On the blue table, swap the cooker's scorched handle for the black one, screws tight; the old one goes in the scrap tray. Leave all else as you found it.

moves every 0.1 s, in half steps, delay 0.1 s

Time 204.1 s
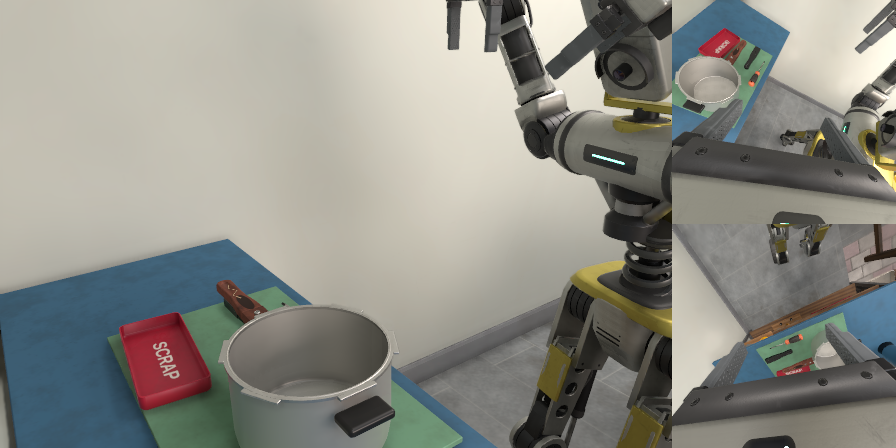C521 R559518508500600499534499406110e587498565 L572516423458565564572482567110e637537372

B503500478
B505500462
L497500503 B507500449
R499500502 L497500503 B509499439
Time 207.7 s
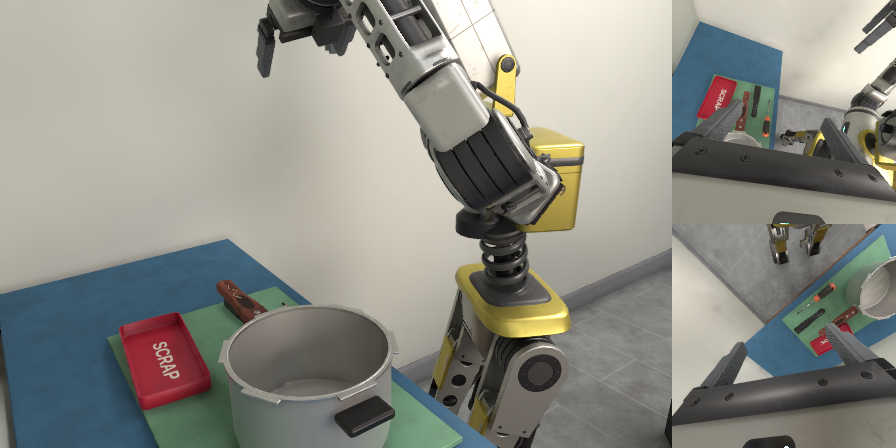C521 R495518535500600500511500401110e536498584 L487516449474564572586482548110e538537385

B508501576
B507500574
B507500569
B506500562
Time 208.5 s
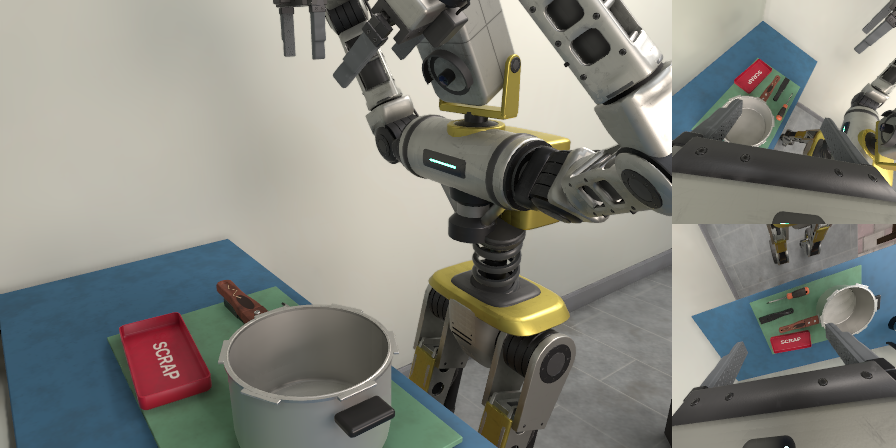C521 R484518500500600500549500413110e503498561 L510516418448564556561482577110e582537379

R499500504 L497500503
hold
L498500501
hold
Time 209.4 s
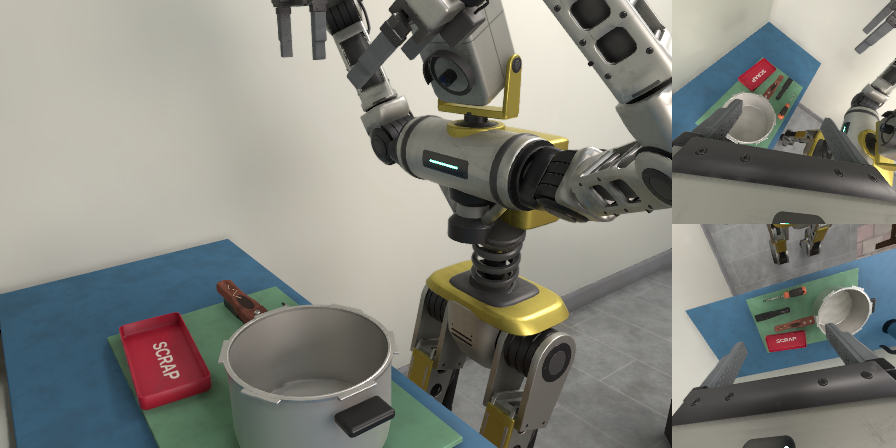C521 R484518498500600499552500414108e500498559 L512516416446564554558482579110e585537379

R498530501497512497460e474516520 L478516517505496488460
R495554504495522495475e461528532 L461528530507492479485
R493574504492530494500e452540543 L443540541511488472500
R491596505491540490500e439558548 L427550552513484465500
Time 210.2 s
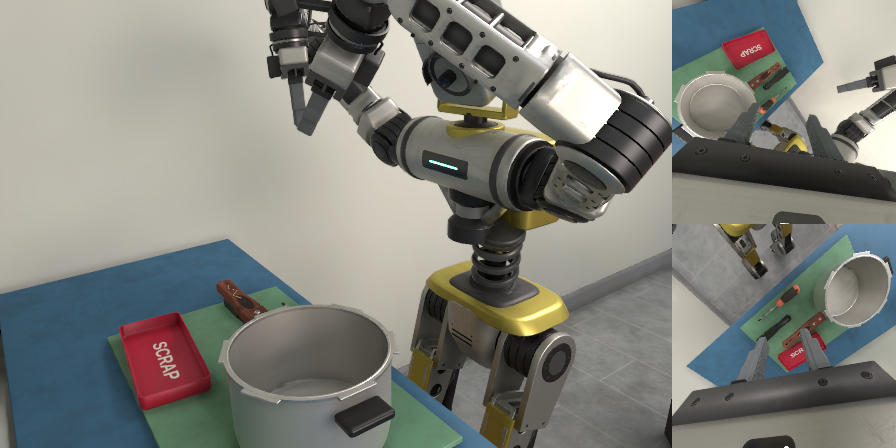C521 R481550499508599487508486401045e483515573 L489533433465575556529452583065e567533384

R491618507491548482500e480562547 L415560561509476458500
R491618505493548481500e478570541 L419558558508476460500
R491616505495548481500e479576537 L424556555506478463500
R491616505494548479500e487572535 L436546547504482470500
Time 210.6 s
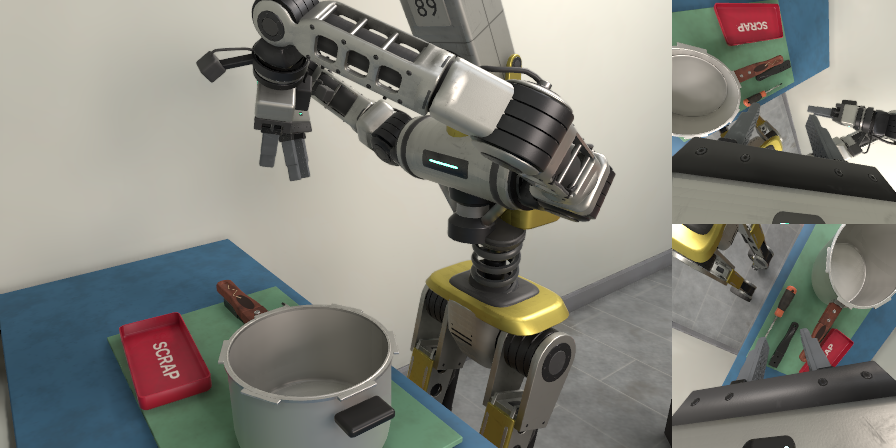C521 R479576500515596477471482406045e477530583 L471545447480580556498442582065e547531395

R491616507494546479500e493570533 L454534536502486477500
R493616506495544476500e494574531 L474518520501492487500
R493616506497544476500e497574526 L488506508501496496500
R491610505498542478500e500570523
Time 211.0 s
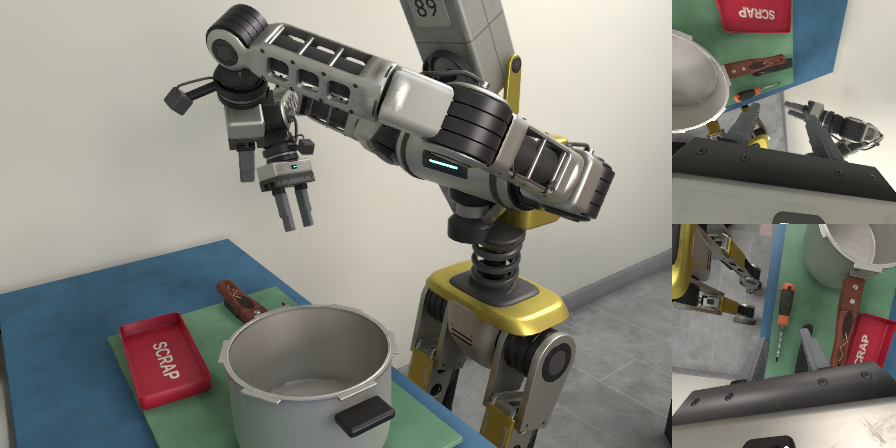C521 R478601501522592467438487423045e474545590 L462552453487582556482443580065e535532406

R491602505498540478500e503558518 L500500500
R493586504498534480500e504542513
R495566504500524485500e502530508
R496538501500514492500
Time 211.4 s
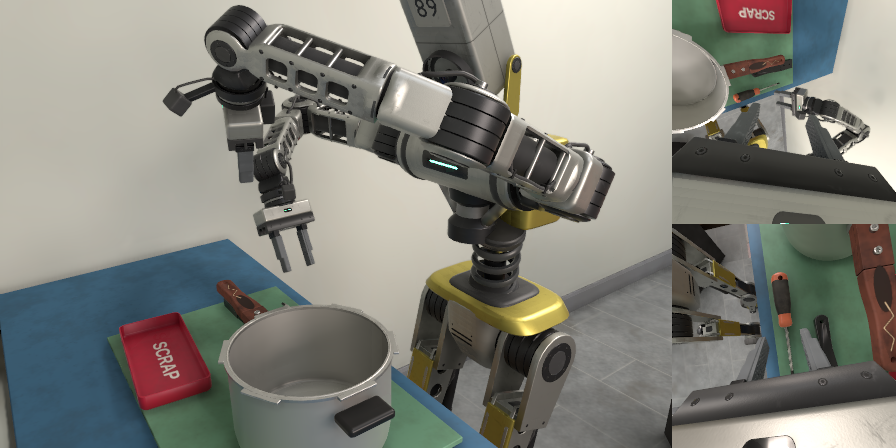C521 R476622502527587459418498443045e475558593 L462552453487582556481443580065e535532406

R498516501
R500504500500502500500
R500500500
hold
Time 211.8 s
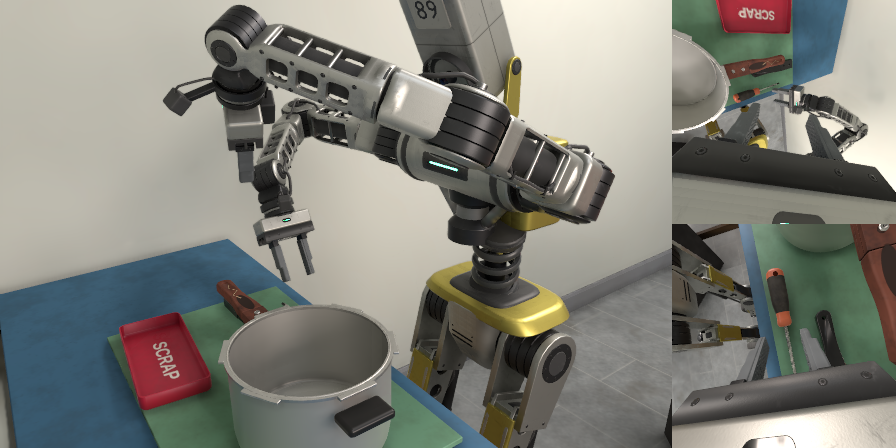C521 R476625502527587458416500446045e475560594 L462552453487582556482443580065e535533406

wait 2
R502512499
R503528497
R505548495
R504560493e482518482
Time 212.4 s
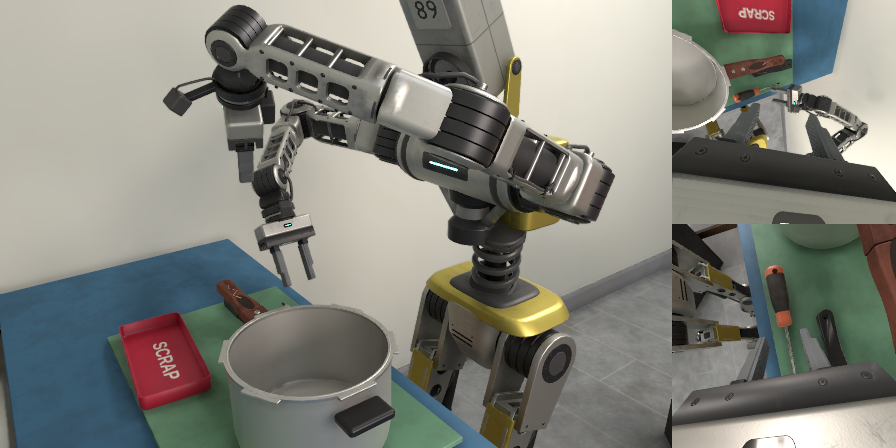C521 R476629501527587458416500446045e474561593 L462552453487582556482443580065e535533406

R507562494
R507554494
R503532497500500500500
R500514500
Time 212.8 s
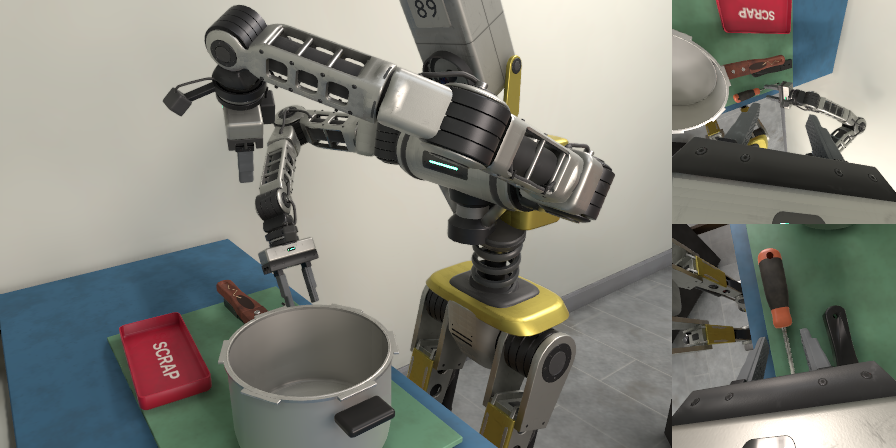C521 R477641500527587458416500446045e470564589 L462552453487582556482443580065e535532406

hold
hold
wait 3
R500506500
R500514500
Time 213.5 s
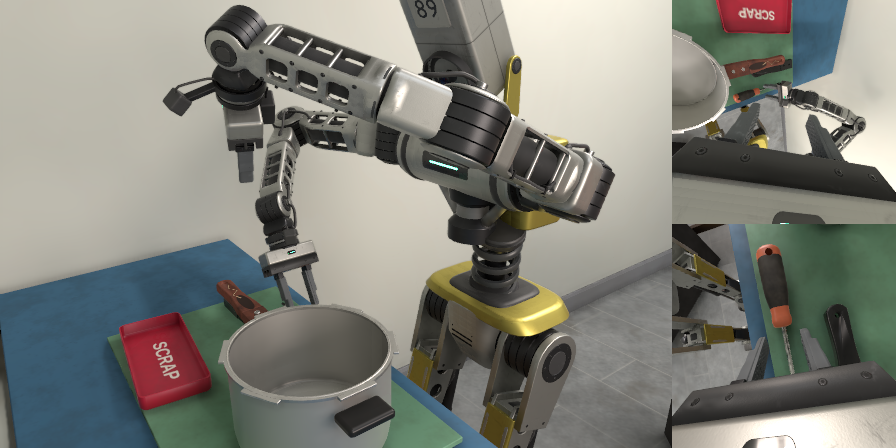C521 R477642500527587458416500446045e470564588 L462552453487582556482443580065e535532406

R500522500
R500524500
R502524499
R499520498
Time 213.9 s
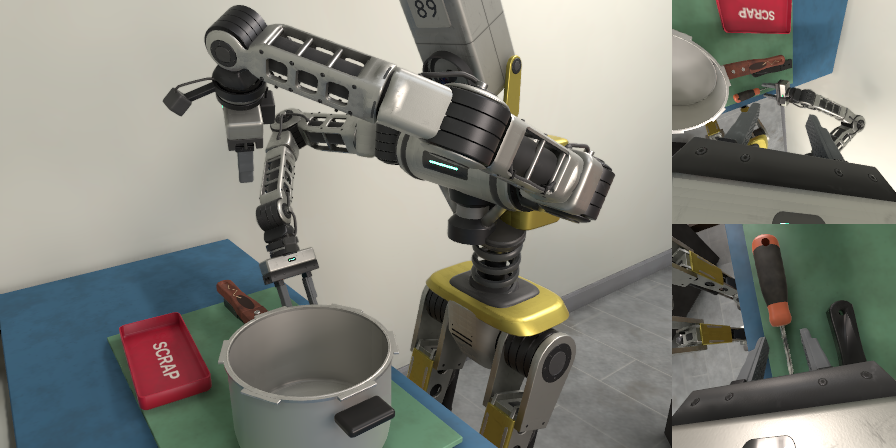C521 R477647500527587458416500446045e469566587 L462552453487582556482443580065e535532406

R500516500e499512498
R500512500e502516499
hold
hold
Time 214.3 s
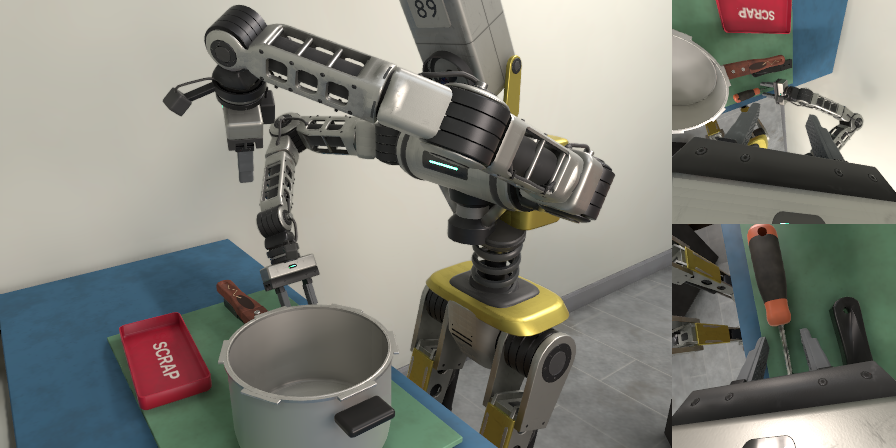C521 R477650500527587458416500446045e468568586 L462552453487582556482443580065e535532406

hold
hold
R500502500
R500506500
hold
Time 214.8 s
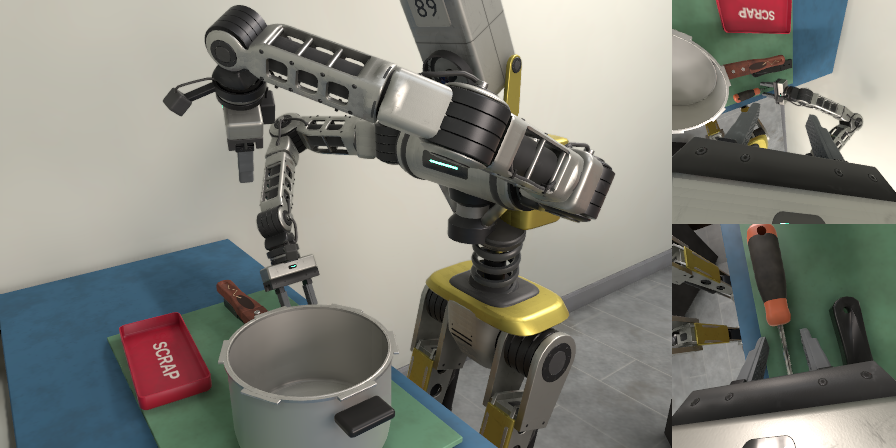C521 R477650500527587458416500446045e468568586 L462552453487582556482443580065e535532406

hold
R500498500
R502496499500500500460
R502496499500500500460
R500498500500500500464
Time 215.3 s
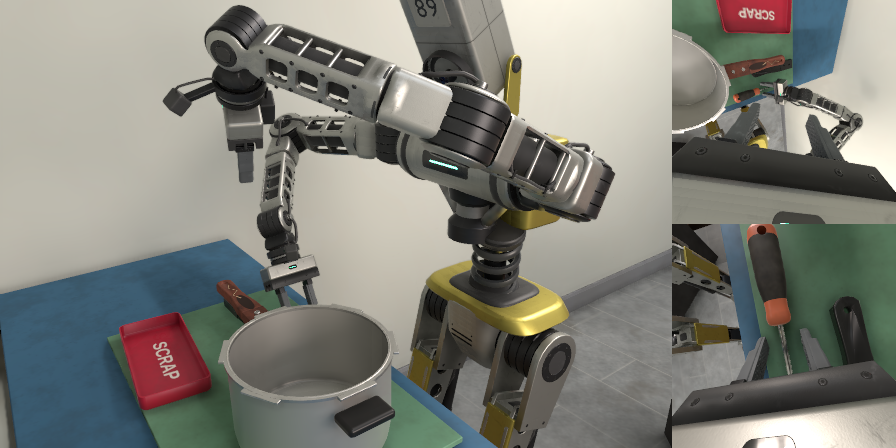C521 R477650500527587458416500446037e468568586 L462552453487582556482443580065e535532406

hold
hold
hold
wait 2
R500484500
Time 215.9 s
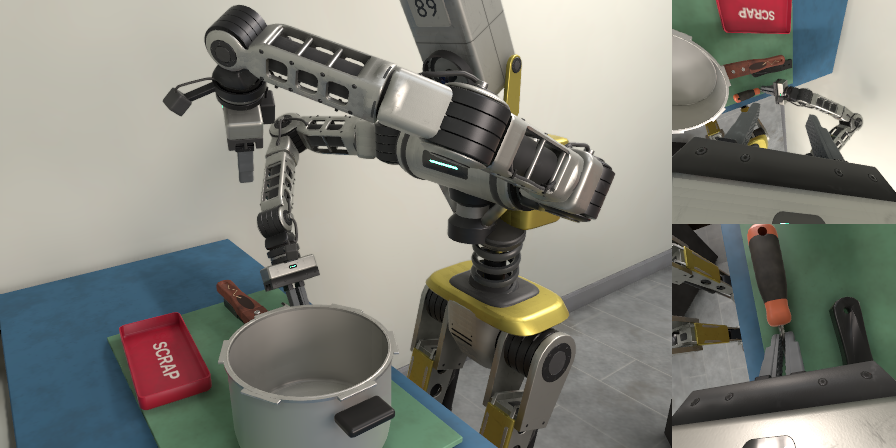C521 R477650500527587458416500446007e468568586 L462552453487582556482443580065e535532406

R499466498 L501502502
R496438495495502497500 L501504502
R490414488490504494500 L499506502
R482392480483506492500 L499506502
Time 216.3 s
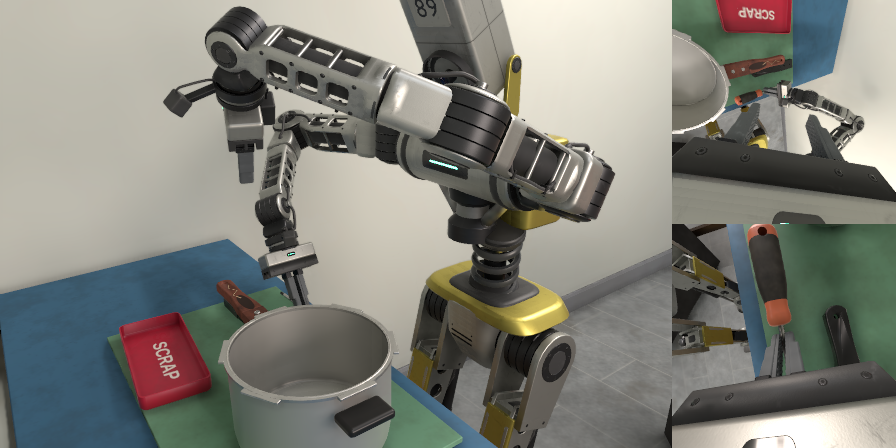C521 R477640499527585456415500447007e470567589 L462552454487582556482443580065e535532406

R476380474477508492500 L499506504
R472376468472510489500 L499506504
R469378465469512486500 L499508504
R467392464465512485500 L499508504499500498500
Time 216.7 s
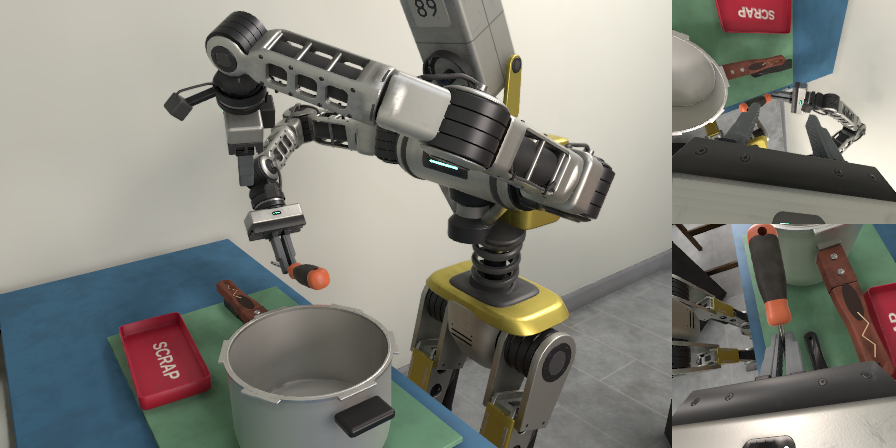C521 R472615493529574440412497453007e475564594 L462554454487582556482442580065e534533406

R466410462462514484500e508494506 L499506504
R464432462457516481500e505498505 L500506506
R464452462455518481500 L499506504
R465468464455518481500 L499506502
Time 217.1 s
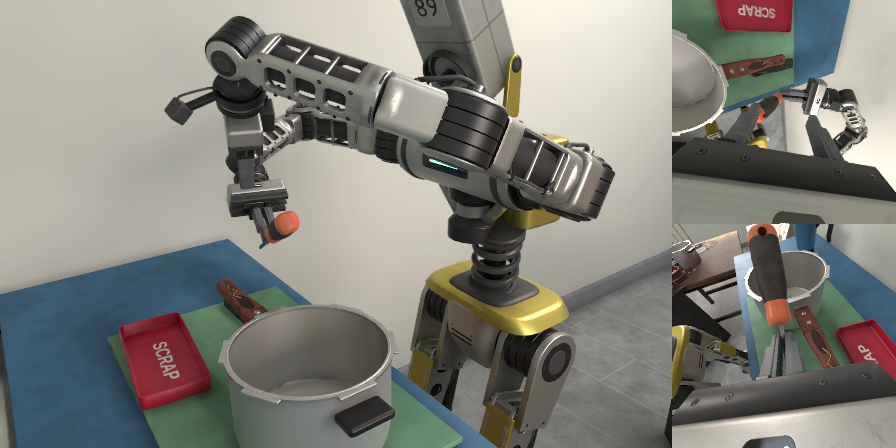C521 R464597485530549418407496464007e477563596 L462555456488582556481443580065e534533406

R466474468455516481500 L499504502
R470480475462514484500
R478486481471510487500
R489490489483506492500
